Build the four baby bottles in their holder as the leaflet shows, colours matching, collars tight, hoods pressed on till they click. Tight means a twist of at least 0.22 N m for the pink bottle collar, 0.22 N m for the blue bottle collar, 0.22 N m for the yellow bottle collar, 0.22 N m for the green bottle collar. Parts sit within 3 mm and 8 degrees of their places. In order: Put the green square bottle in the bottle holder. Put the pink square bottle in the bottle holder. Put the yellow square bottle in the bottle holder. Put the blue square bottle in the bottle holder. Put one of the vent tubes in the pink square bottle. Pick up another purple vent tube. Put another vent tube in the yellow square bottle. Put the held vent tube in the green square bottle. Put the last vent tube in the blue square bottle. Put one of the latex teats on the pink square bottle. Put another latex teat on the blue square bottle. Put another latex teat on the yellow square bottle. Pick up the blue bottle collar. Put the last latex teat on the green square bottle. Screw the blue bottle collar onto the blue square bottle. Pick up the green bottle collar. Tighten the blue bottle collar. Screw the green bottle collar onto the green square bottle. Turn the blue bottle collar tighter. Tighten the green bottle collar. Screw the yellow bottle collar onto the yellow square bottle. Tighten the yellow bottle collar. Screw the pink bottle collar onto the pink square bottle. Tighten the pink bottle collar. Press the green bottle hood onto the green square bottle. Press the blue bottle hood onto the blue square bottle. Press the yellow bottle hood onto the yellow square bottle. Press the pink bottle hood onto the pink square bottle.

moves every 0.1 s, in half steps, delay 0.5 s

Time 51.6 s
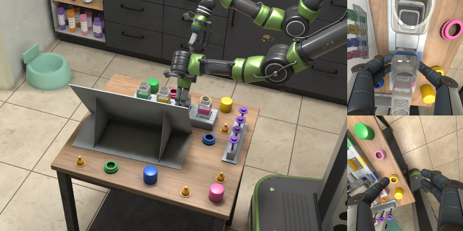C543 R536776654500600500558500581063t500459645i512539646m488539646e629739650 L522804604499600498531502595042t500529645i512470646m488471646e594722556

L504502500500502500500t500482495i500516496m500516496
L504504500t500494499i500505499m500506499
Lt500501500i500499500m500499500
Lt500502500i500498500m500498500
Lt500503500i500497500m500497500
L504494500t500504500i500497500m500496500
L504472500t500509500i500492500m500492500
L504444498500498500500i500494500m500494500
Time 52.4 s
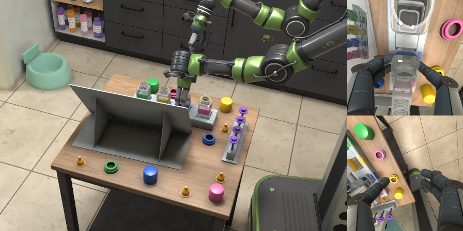C543 R536776655500600500558500581063t500459645i512539646m488539646e629739650 L522804604499600498531502595043t500530645i512470646m488470646e593722556

L504408496500494500500
L513388491500488500500
L542396475500474500500
L581424457500458500500
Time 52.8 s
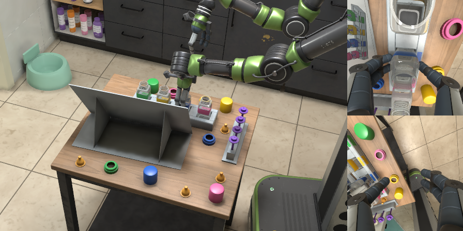C543 R536776655500600500558500581063t500459645i512539646m488539646e629739650 L522805604499600498532502595049t500533645i512467646m488467646e593722556

L610458441500442498500
L626480432502432498500
L630494428502426498500
L630500428502424500500
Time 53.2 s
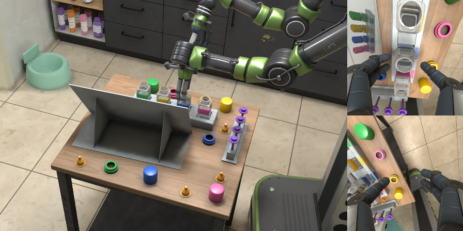C543 R536776655500600500558500581063t500459645i512539646m488539646e629739650 L522792604499600498529502596063t500540645i512461646m488461646e598726555

L630500430502426500500
L628504432500430500500
L618514436500436500500
L603528445500446500500
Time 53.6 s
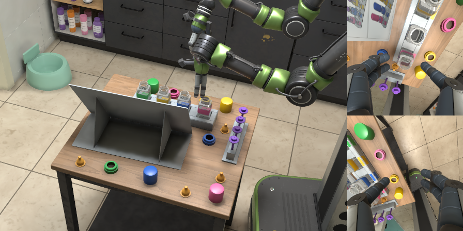C543 R536776655500600500558500581063t500459645i512539646m488539646e629739650 L538782595500600498499502600063t500541645i512461646m488461646e618739546

L570544463500462500500
L537550480500476500500
L514538493500488500500
L504520498
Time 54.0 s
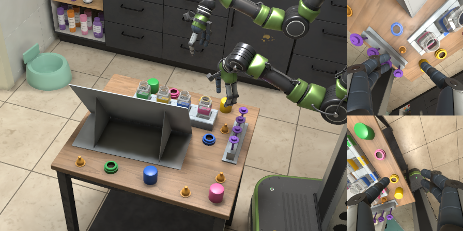C543 R536776654500600500558500581063t500459645i512539646m488539646e629739650 L560782583500600500456500590063t500541645i512461646m488461646e646745535

hold
L502500500
hold
hold
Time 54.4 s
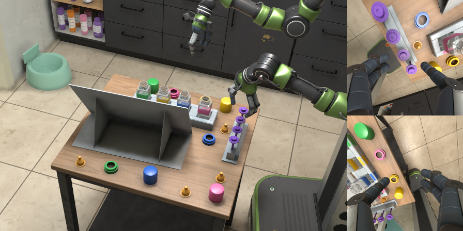C543 R536775654500600500558500581063t500459645i512539646m488539646e628739650 L574788576500600500434500575063t500541645i512461646m488461646e663745527

hold
L500500500
hold
hold
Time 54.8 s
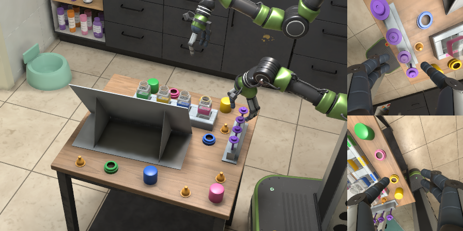C543 R536776654500600500558500581063t500459645i512539646m488539646e628739650 L574791576500600500433500574063t500541645i512461646m488461646e664744526

hold
L504516500t500496500i500504500m500504500
L506532498t500495500i500505500m500505500
L506542498m500505500
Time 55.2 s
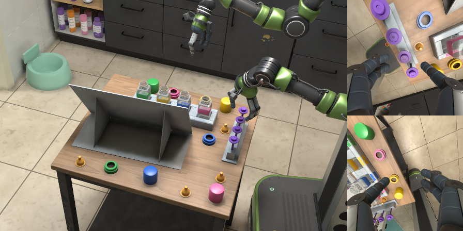C543 R536776654500600500558500581063t500459645i512539646m488539646e629739650 L574791576500600500433500574063t500541645i512461646m488461646e664745526

L504540498i500502500m500502500
L502532498t500490499i500507499m500507499
L502524500t500498500i500502500m500502500
L500514500t500491499i500507499m500507499
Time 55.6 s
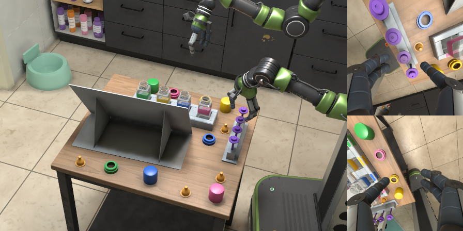C543 R536776654500600500558500581063t500459645i512539646m488539646e628739650 L574792576500600500433500574060t500539645i512462646m488462646e664745526

Lt500503501i500498501m500498501
hold
hold
hold
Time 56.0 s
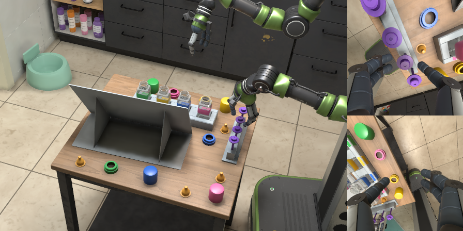C543 R536776654500600500558500581063t500459645i512539646m488539646e629739650 L574799575500600500433500574047t500532645i512468646m488468646e665744526

Lt500496500i500505500m500505500
Lt500495500
Lt500495500i500505500m500506500
Lt500495500i500506500m500506500
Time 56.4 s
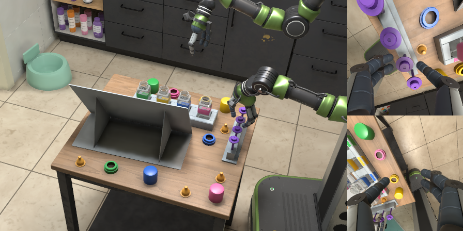C543 R536776654500600500558500581063t500459645i512539646m488539646e629739650 L574800575500600500433500574048t500533645i512468647m488468647e665744526

Lt500495500i500506500m500506500
Lt500495500i500506500m500506500
Lt500495500i500506500m500506500
Lt500501500i500506500m500501500
Lt500499499i500501499m500502499
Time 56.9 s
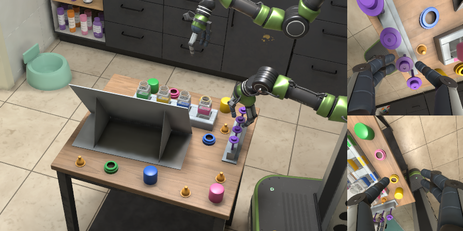C543 R536776654500600500558500581063t500459645i512539646m488539646e628739650 L574800575500600500433500574040t500529645i512472647m488473647e665744526

Lt500495499i500502499m500504499
L502494500m500504499
L502470500t500495499
L502436500
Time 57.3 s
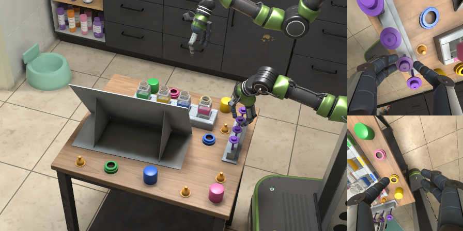C543 R536776654500600500558500581063t500459645i512539646m488539646e628739650 L574800575500600500433500574030t500525646i512478647m488477647e665744526

L500396500
L494370504
L471364520i500503499
L444376538t500495499m500505499
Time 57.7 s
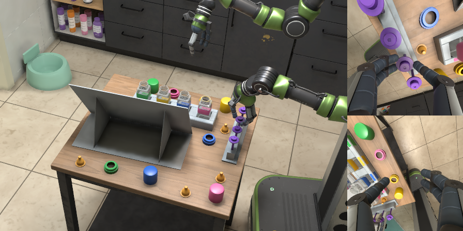C543 R536776654500600500558500581063t500459645i512539646m488539646e628739650 L574800575500600500433500574030t500524646i512479647m488477647e665744526

L414402560
L392432573
L383460578
L389480575
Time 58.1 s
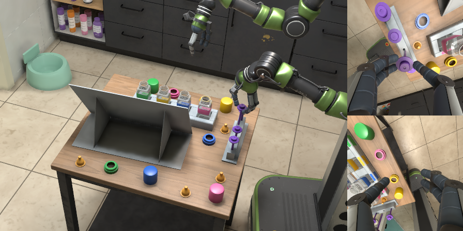C543 R536776654500600500558500581063t500459645i512539646m488539646e628739650 L573782576500600500433500574030t500524645i512478647m488477647e663745527

L414504558
L444520538
L473522518
hold
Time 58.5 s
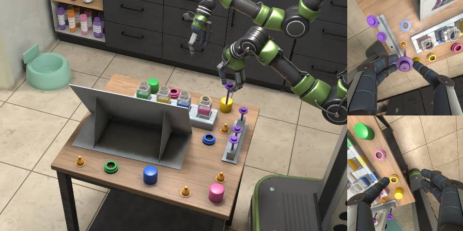C543 R536776654500600500558500581063t500459645i512539646m488539646e628739650 L558766586500600500433500574029t500524645i512479647m488477647e644745536

L500504500
hold
hold
hold
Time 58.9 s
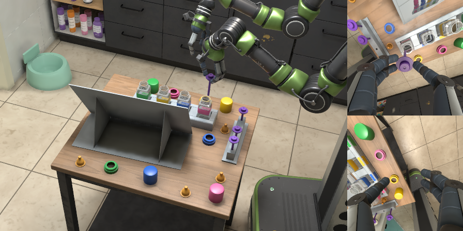C543 R536776655500600500558500581063t500459645i512539646m488539646e629739650 L543767596501600500433501574029t500524646i512479647m488477647e627742545

hold
L500516500500498500500
L500534502
L500562502
L502578500502500500500
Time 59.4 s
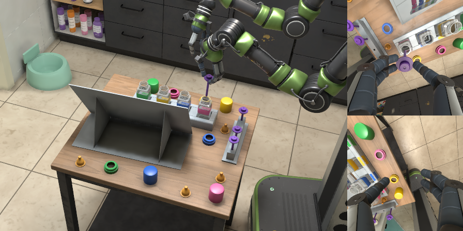C543 R536776655500600500558500581063t500459645i512539646m488539646e629739650 L543768596500600500433500574029t500524646i512479647m488477647e627742545

L502584500
L502576498
L502562498
L502548498
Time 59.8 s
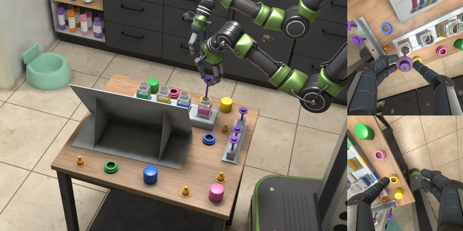C543 R536776655500600500558500581063t500459645i512539646m488539646e629739650 L542772597500600500432500573029t500524646i512479647m488477647e627742545

L502532498
L502522498
L502514500
L502510500
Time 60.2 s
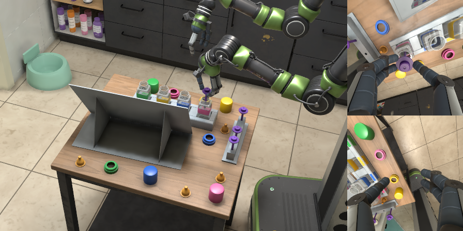C543 R536776654500600500558500581063t500459645i512539646m488539646e629739650 L542786597501600501432500573029t500524646i512479647m488477647e630742544

hold
hold
Rt500504500i500496500m500496500 L502502498500502500500t500497499m500504499
Rt500505500i500495500m500495500 Lt500499500i500501500m500501500
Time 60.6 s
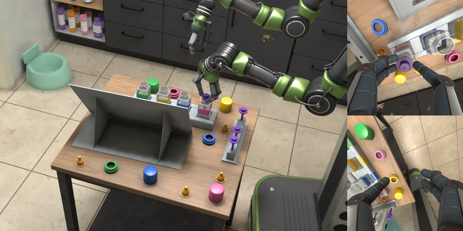C543 R536776655500600500558500581063t500459645i512539646m488539646e629739650 L542792597501600501432500573029t500524646i512479647m488477647e631743543

Rt500505500i500495500m500495500 Lt500501500i500499500m500499500
Ri500498500m500498500 L502500500500498500500t500502500i500497500m500498500
Rt500510498i500493499m500492499 Lt500503500i500496500m500496500
R506498496t500503500i500497500m500497500 L502494498t500504500i500495500m500495500
R517498477500496500500t500509498i500492499m500492499 L504472494t500509500i500491500m500491500
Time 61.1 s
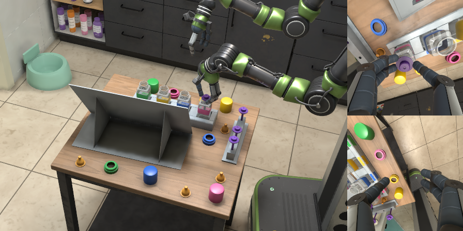C543 R536776654500600500558500581062t500460645i512539646m488539646e629739650 L542793597500600501432500574029t500524645i512479646m488477647e631743543

R533498454500490500500t500496501i500502501m500502501 L509452483500498500500t500507500m500493499
R551500423500482500500t500496501 L527450448500492500500
R566500400500476500500 L546462407500484500500t500501500
R575500385500470500500m500502500 L560478378500478500500
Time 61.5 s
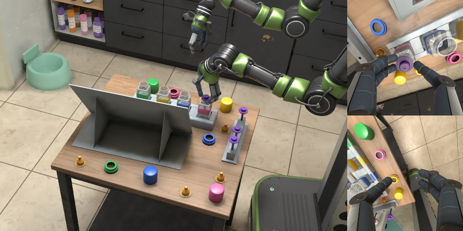C543 R536776655500600500558500581050t500466645i512534646m488534646e629739650 L542793597501600501432500573034t500526646i512476647m488475647e631743543

R578502379500466500500 L566488366498474500500
R578504379500464500500 L565496364498470500500
R577508381500464500500 L566504366498468500500
R577510381500462500500 L562510374498466500500
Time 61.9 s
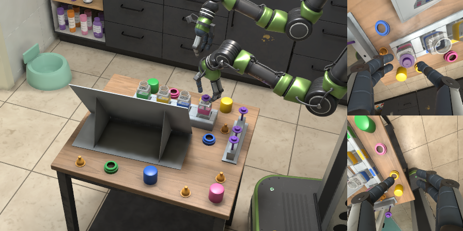C543 R540776648500600500554500584046t500468645i512531647m488531647e633741648 L544787594500600501431500572049t500534646i512468647m488468647e632743542

R577512381498462498500 L559516384498468500500
R579518381498460498500 L545528413498474498500
R577524385498460498500 L530536442498482500500
R571534391498462500500 L514528471
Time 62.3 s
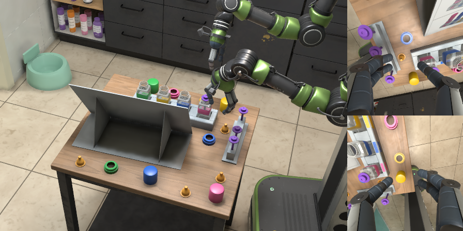C543 R553776628500600501537500593050t500466646i512533647m488533647e643744643 L554784572500600501421499561050t500534646i512467647m488467646e648746533

R562544406498466500500
R544552433498476500500 L502504498
R528552460498486500500
R513538483
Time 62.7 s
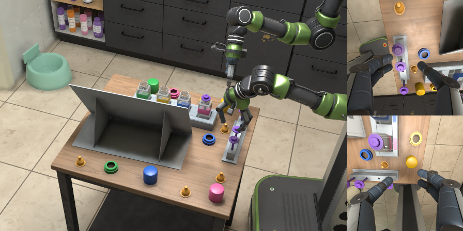C543 R566778607500600501515499599050t500466646i512533647m488533647e651745640 L564787552500600501411499546050t500534646i512467647m488467646e664745530

hold
hold
R502500502500500500500
hold
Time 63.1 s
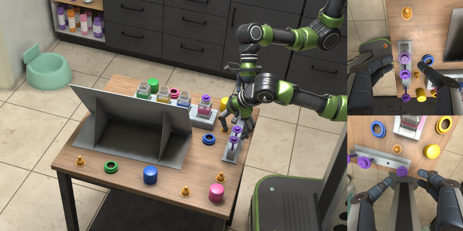C543 R577785590500600501494499600050t500466646i512533647m488533647e655745640 L565790548500600500409500542050t500534646i512467647m488467646e667744531

R502500502 L502502500
R504510506 L502516502
R505522508 L504532504
R506538508 L504540504
